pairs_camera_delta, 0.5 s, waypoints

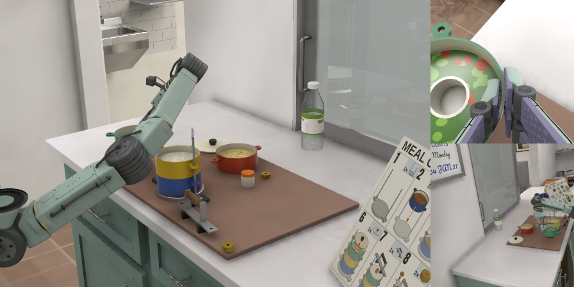R -207 -53 1960, -58 64 51, 38 -34 86, 3. Base. Camera 1819, -3 -93 -36

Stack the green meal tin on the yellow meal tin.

position x=-11 y=-41 z=-110 rotation rx=+0.2 ry=+12.2 rz=+4.9 grip=-3
